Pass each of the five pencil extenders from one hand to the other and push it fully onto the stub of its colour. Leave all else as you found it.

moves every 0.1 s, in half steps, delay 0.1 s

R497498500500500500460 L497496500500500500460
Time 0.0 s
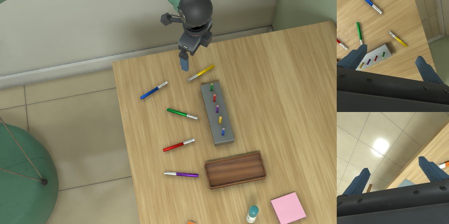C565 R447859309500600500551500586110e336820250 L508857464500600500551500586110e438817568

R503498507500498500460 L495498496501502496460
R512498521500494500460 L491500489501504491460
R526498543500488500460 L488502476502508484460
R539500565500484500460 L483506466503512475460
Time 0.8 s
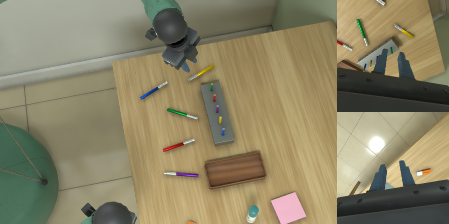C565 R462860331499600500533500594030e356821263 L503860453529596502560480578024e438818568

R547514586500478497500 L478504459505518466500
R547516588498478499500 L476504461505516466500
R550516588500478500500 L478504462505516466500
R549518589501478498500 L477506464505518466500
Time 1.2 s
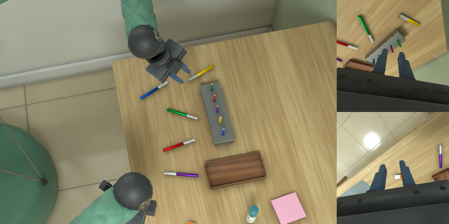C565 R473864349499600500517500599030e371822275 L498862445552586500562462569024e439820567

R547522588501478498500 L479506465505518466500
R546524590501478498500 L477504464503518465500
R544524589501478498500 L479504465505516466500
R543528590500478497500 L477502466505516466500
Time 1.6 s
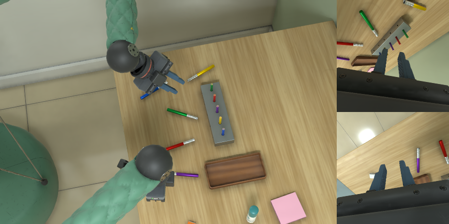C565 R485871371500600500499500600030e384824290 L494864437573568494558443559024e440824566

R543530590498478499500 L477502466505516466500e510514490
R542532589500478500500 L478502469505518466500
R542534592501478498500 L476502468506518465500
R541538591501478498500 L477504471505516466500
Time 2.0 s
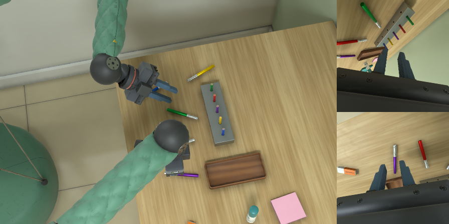C565 R493877387499600500485500599030e395826307 L490865432585552487550430551024e441827564

R541540591500478497500 L477502471505516466500
R539540590500478497500 L479502475503516468500
R532534575501482498500 L482500480503512475500
R520524551500488500500 L487498488502508487500
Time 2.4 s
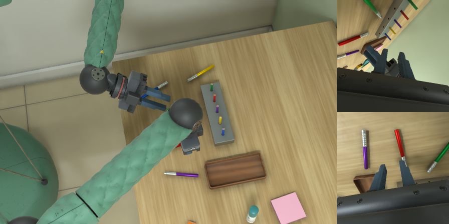C565 R502886406500600500470500595030e403829326 L486866427592533479539419545024e442831562

R510510527501494498500 L493496493502504494500
R503502512
L497498498
R497498500498500499500
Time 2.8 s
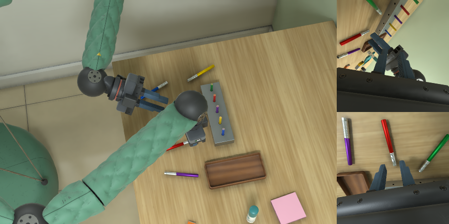C565 R504888409500600500467500594030e404829330 L486866426592531477538418543024e442832562

hold
hold
L497496500
hold
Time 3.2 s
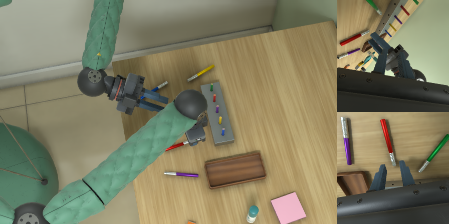C565 R504888410500600500467500594030e405829330 L486866426592531477538418543024e442832562

hold
R497492498 L494494498
R495492496
hold
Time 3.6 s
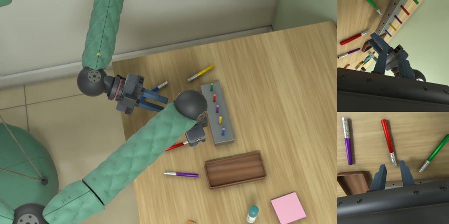C565 R504888409500600500467500594030e404829329 L485865426592531477538418543024e442832562

L498496499
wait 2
R497500500
R496506502502498501500
R496518502
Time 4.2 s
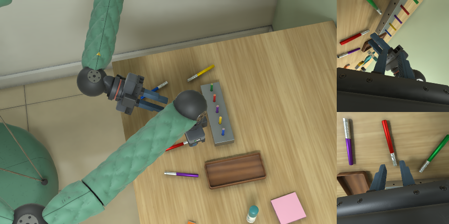C565 R503889409500600500467500594030e404829330 L485865426592531477538418543024e442832562

R498528503
R498528503e500528520
R496520502e500524517
R496510499e503516517
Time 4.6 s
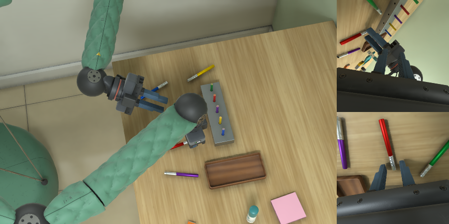C565 R503894410500600500466499594030e404833330 L485865426592531477538418543024e442832562

Re503510517
R498498499 L496496499
R498496499500500500470
hold
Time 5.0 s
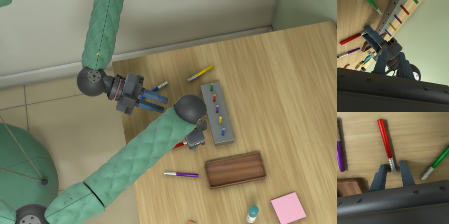C565 R503895410500600500466500594030e404834331 L485865426592531477538418543024e442832562

hold
hold
hold
hold
hold
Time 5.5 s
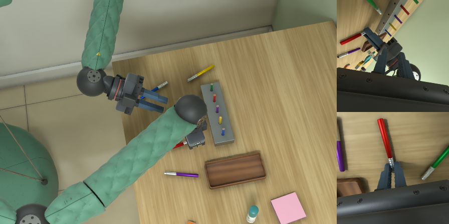C565 R503895410500600500466500594009e404834331 L485865426592531477538418543024e442832562

hold
R497496500
R498496503
hold
R497496500
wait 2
R497490500 L497496498
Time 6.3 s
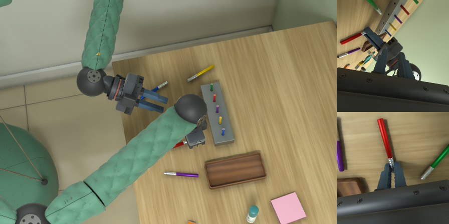C565 R503895410500600500466500594009e404834331 L485865426592531477538418543024e442832562

R497480500 L496496495
R500462500502504504500 L496496478
R504446498506508509500 L495496449498500499500
R510440497510514517500 L494496439e540524440
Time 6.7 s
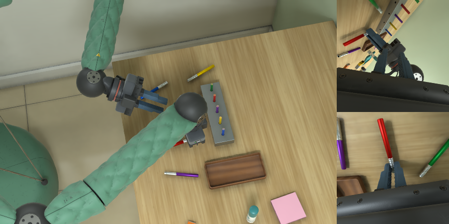C565 R504890410498600501468498595009e405831332 L485865423592531477538418543024e445834557

R511444498515520523500 L494496447
R509452501516522526500 L495496469
R507456500515522528500 L495496486
R503464502515520528500
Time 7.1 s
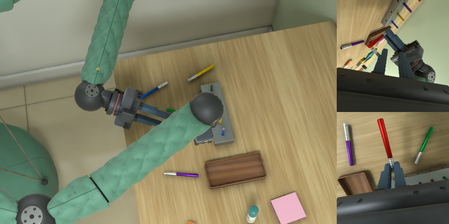C565 R506880410482597513483484597009e407828339 L484865414593530477537418544024e450837549

R503470500516522526500
R500480497516522526500
R498488496516522526500
R496494499514518522500
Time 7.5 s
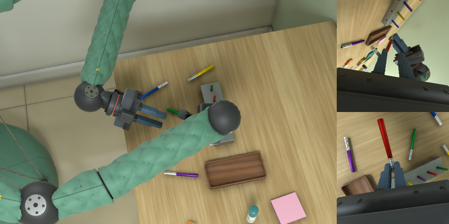C565 R508875410466590528503471596009e409829346 L484865413593530477537418544024e450837549

R494496501508512513500
R493496500504508508500 L496496499
hold
hold
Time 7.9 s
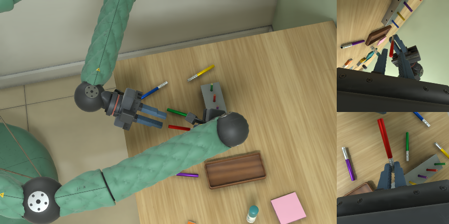C565 R507875410460584536514467593009e409831347 L484865413593530477537418544024e450837549

R497496498500500500500 L500498500
L510502497
L522506494
L538510488
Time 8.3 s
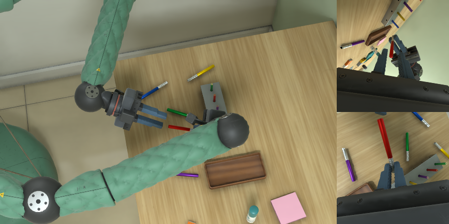C565 R507875410460584536514467593009e409831347 L486866413593530477537418544024e450837549

L552514486
L561516484501500498500e509504484
L558516485e510502483
L545512488
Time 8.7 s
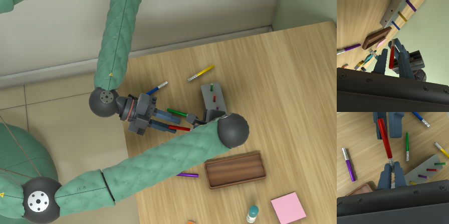C565 R507875410460584536514467593009e409831347 L498870410593530478537418544024e452838546

L529508494
R494496501 L512502497
hold
L496496499500498500500
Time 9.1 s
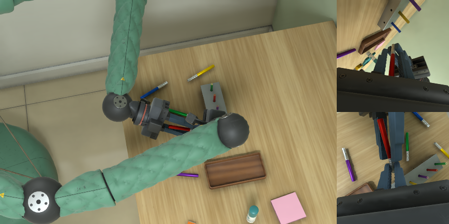C565 R507875410460584536514467593009e409831347 L504872409593530477537418544024e452838545

L497496500500498500476
hold
hold
hold
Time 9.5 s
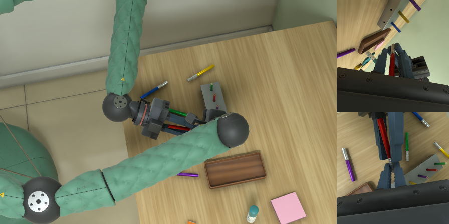C565 R507875410460584536514467593009e409831347 L504872409593530478537418544009e452838545

R496496499
L497496498
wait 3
R496496499500500500515
hold
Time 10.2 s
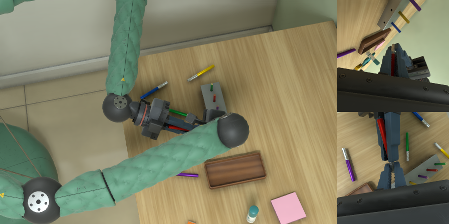C565 R507875410460584536514467593009e409831347 L504872409593530478537418544009e452839545

hold
hold
R498492499500500500506
R502482494 L497496500
